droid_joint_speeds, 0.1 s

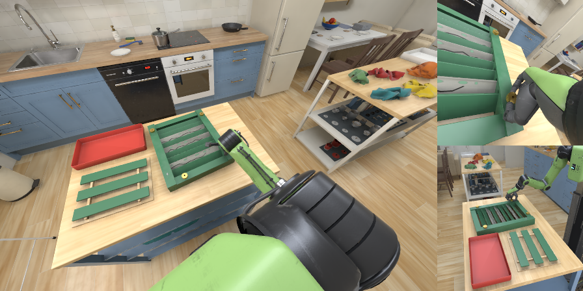R joints 1 26 119 -94 47, 454 -327 52, 0 0 -100, 75 -66 0, 10, tips 16 30 107, 18 65 108, 6 44 71, -10 41 64. Torso joints 752. Base. Head -35 52. Camera 112 -43 650, 51 -35 -79, -57 -82 0

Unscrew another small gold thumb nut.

[0.00, 0.00, 0.00, 0.00, 0.00, 1.00, -0.010, 0.001, -0.001, 0.019, -0.011, 0.001, 0.000, 0.000, 0.000, 0.000, 0.000, 0.000, 0.000, 0.000, 0.000, 0.00, 0.00, 0.00]
